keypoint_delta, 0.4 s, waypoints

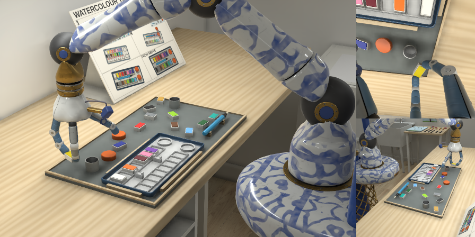R -240 657 1228, 0 100 1, -77 1 -63, 92, tips 0 -112 126, 21 12 147, -22 13 147. Base. Camera 716, 0 42 91, 100 0 0

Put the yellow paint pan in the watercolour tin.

R593497477469501508532501489t500500500i493499498m507499498 B500500500
